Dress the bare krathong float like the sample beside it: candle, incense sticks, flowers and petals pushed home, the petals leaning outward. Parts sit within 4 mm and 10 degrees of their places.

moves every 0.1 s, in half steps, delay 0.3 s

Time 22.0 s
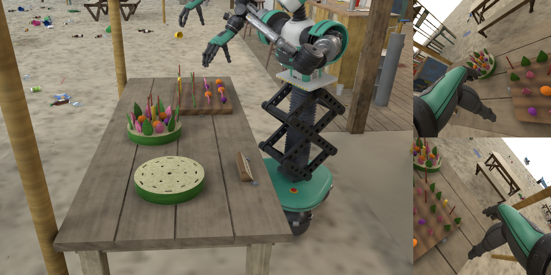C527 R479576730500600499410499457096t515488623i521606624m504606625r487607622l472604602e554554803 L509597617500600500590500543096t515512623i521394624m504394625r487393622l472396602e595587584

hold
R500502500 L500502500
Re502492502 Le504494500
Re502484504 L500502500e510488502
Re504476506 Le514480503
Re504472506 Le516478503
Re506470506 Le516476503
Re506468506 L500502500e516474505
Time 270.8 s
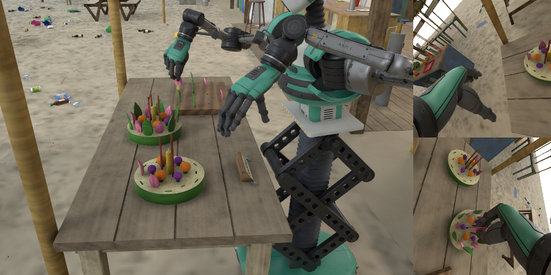C527 R469600565484595527458518411002t515537624i524555626m506554625r490541559l479540553e525580640 L522584425500600500588500547096t515512623i521394624m504394625r487393622l472396602e624557415

B499541545
B500534537
B500526528
B500517519
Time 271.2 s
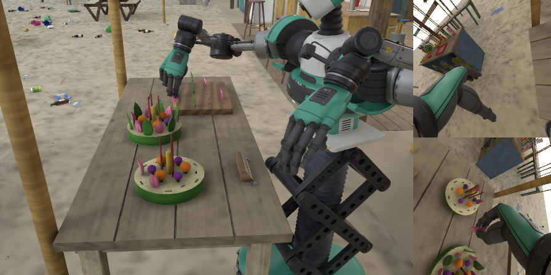C527 R471600520480595524474518405002t515537624i524555626m506554625r490541559l479540553e513580605 L547584392500600500579500562096t515512623i521394624m504394625r487393622l472396602e649557399

B500508509
hold
hold
R503496482500484500500
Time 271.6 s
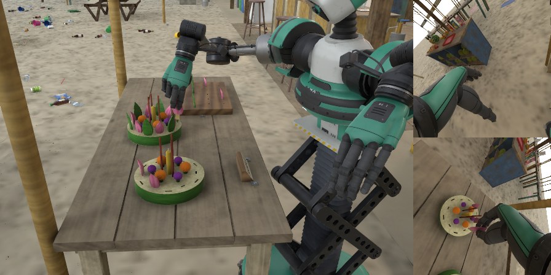C527 R475599498478595522482518403002t515537624i524555626m506554625r490541559l479540553e509580586 L562584376500600500573500568096t515512623i521394624m504394625r487393622l472396602e663557393

R510490454500470500500
R512492442500464500500
R512496444500462500500
R510502448500462500500
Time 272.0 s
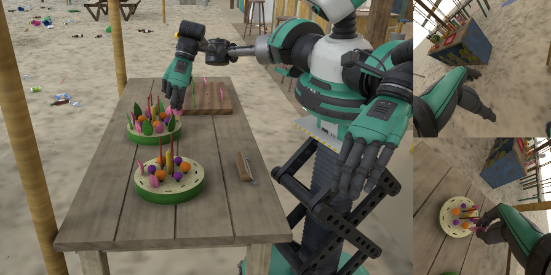C527 R475599497477595521487518403002t515537624i524555626m506554625r490541559l479540553e508580584 L562583377500600500573500569096t515512623i521394624m504394625r487393622l472396602e663557393

R510510450500462500500
R508520450500464500500
R510530448498464500500
R510550450498464500500
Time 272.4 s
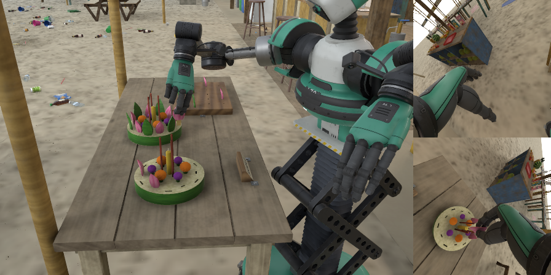C527 R477599484472595514514518403002t515537624i524555626m506554625r490541559l479540553e504582574 L562584376500600500573500569096t515512623i521394624m504394625r487393622l472396602e663557393

R510570454500466500500
R507588464500472500500
R505596474500480500500
R503592486500488500500
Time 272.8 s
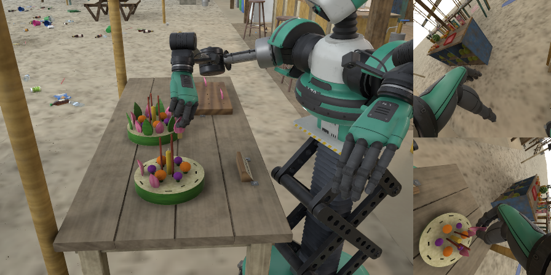C527 R479605473470595506539518410002t515537624i524555626m506554625r490541559l479540553e502585565 L562584376500600500573500569096t515512623i521394624m504394625r487393622l472396602e663557393

R502578492498494500500
R502560498e508518506
R500544500
R500524500500500500500
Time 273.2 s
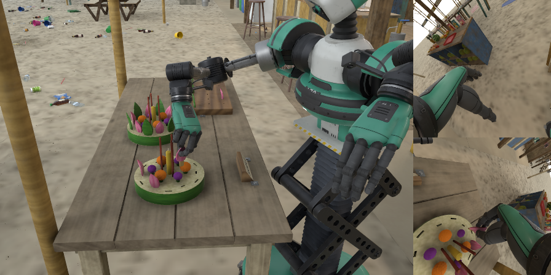C527 R480625467469595501553518417002t515537624i524555626m506554625r490541559l479540553e504593561 L562584377500600500573500569096t515512623i521394624m504394625r487393622l472396602e663557393

hold
hold
hold
hold
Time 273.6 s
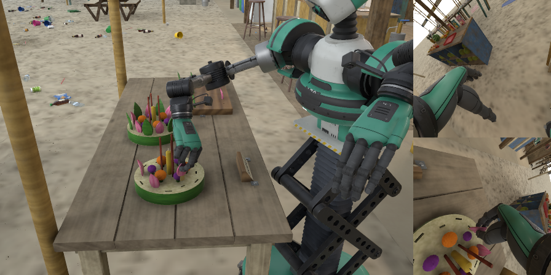C527 R480635467469595500554518418002t515537624i524555626m506554625r490541559l479540553e505596562 L562583377500600500573500569096t515512623i521394624m504394625r487393622l472396602e663557393

hold
hold
R500498492502500500500
R503498484504500498500
R503500486
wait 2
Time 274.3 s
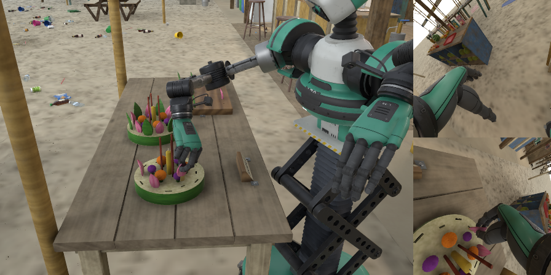C527 R480635466469595501554518418002t515537624i524555626m506554625r490541559l479540553e505596561 L562583377500600500573500569096t515512623i521394624m504394625r487393622l472396602e663557393

hold
hold
hold
hold
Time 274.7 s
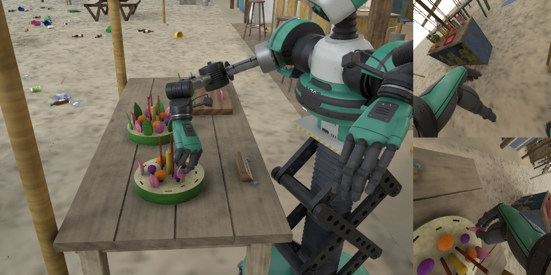C527 R480635464470595502554519418002t515537624i524555626m506554625r490541559l479540553e505596559 L562584376500600500573500569096t515512623i521394624m504394625r487393622l472396602e663557393

hold
R502504502
R504510504
R504510502
R500508498
R498506496
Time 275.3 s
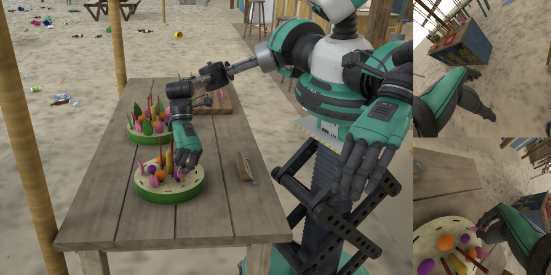C527 R481635464470595502554519418002t515537624i524555626m506554625r490541559l479540553e505596559 L562583377500600500573500569096t515512623i521394624m504394625r487393622l472396602e663557393

R498506496
R498506496
R498506498
R498508500
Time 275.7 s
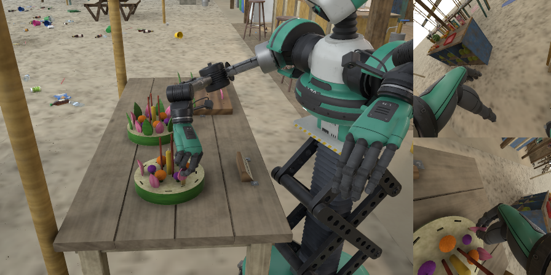C527 R481638464470595502554519418002t515537624i524555626m506554625r490541559l479540553e505597559 L562583377500600500573500569096t515512623i521394624m504394625r487393622l472396602e663557393

R500512502
R500514502
R500514502
R500514502
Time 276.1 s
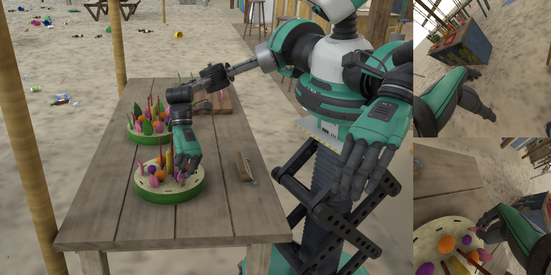C527 R480639464470595502554519418002t515537624i524555626m506554625r490541559l479540553e505598559 L562583377500600500573500569096t515512623i521394624m504394625r487393622l472396602e663557393

R500514502
hold
hold
hold
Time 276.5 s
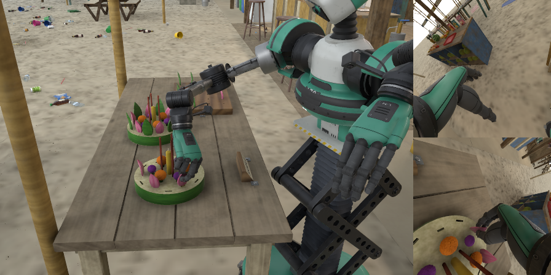C527 R480642464470595502554519418002t515537624i524555626m506554625r490541559l479540553e506599559 L562583377500600500573500569096t515512623i521394624m504394625r487393622l472396602e663557393

R500502500
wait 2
R500500500t500503499i500498499m500499499
R500498500t501500500i500501500m500499500
Rt500499500m500501500
R500498500t500498500i500502500m500502500
Rt500498500i500502500m500503500
Rt500497500i500503500m500503500
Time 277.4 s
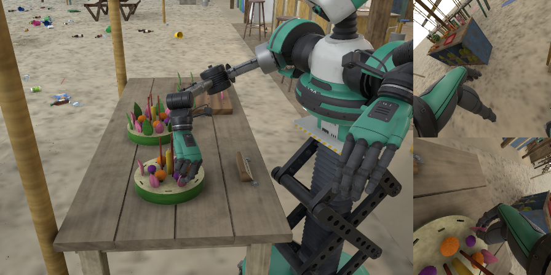C527 R480643464470595502554519418004t515536625i524555626m507555626r490541559l479540553e506599559 L562584377500600500573500569096t515512623i521394624m504394625r487393622l472396602e663557393

Rt500494500i500507500m500507500r500500502l500500502
R500498500t500496500r500499505l500500503
R502484498l500500503
R504464494r500500504l500500503
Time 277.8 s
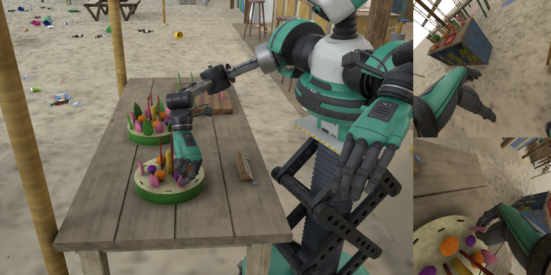C527 R480643464470595502554519418009t515534625i524558626m507558625r490541559l478540553e506599559 L562583377500600500573500569096t515512623i521394624m504394625r487393622l472396602e663557393

R506452492500508500500r500500502
R504448492500518500500r500500502
R502432498500520500500l500500501
R498410508500514500500
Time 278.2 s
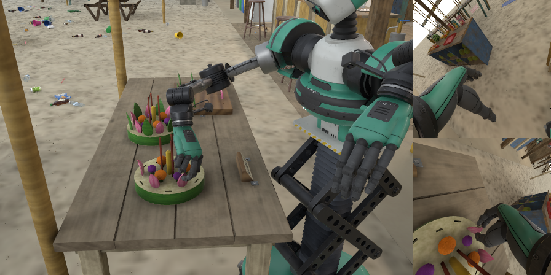C527 R481638463470595502554519418018t515530625i524564626m507563625r490540565l478540557e505598559 L562583377500600500573500569096t515512623i521394624m504394625r487393622l472396602e663557393

R487404526500516500500
R476414545500524500500m500501500l501499501e491458530
R468432557500530500500t500499500i500501500m500502500
R462448563500534500500
